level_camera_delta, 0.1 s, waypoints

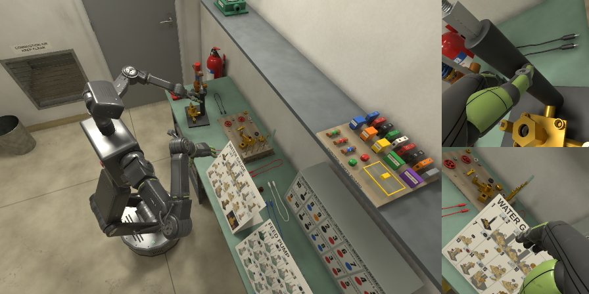R -57 909 613, 0 100 -1, 78 1 62, 96, tips 15 -12 123, 21 106 124, 4 106 125, -13 107 122, -28 104 102. L -157 1161 1251, -1 100 1, -59 0 -81, 23, tips 70 -86 85, 20 -119 118, 3 -129 119, -17 -126 112, -41 -113 94. Base. Camera 2114, 3 80 60, 100 -4 0

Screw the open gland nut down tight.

R500500502501501500500t500500500 L497499505499497500477t452540496i497570507m503586459r507586459l518575468 B500500501
